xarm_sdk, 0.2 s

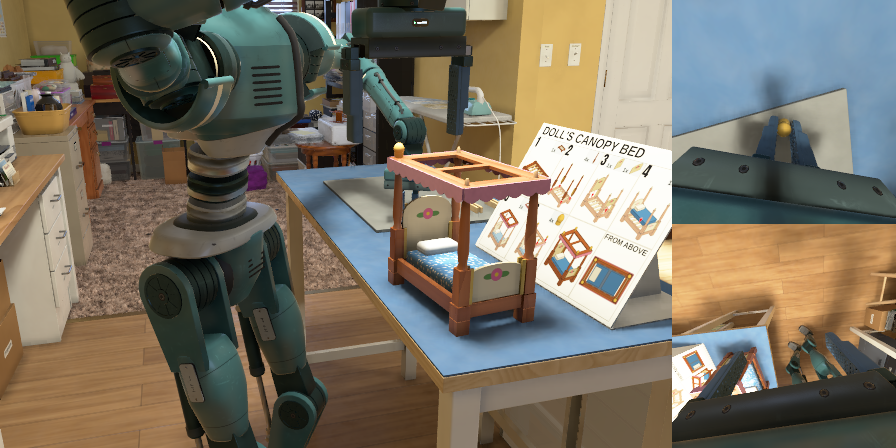R 456 -346 361, 0 0 -100, -72 -70 0, 110. L 247 396 26, 0 1 -100, -99 -14 0, 18. Base. Camera 643 -987 462, -37 88 -30, 92 39 -1
right.set_servo_cartesian([455.7, -346.3, 360.7, -180.0, 0.0, -45.9])
right.set_gripper_position(850)
left.set_servo_cartesian([246.8, 396.1, 25.9, -180.0, 0.3, -82.0])
left.set_gripper_position(138)
base.move(0.0, 0.0, 0.0)

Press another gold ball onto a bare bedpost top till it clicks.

right.set_servo_cartesian([455.6, -346.5, 360.6, -180.0, 0.0, -45.9])
left.set_servo_cartesian([251.5, 388.4, 63.9, -180.0, 0.3, -81.5])
left.set_gripper_position(0)
base.move(-0.1, 0.2, 0.0)
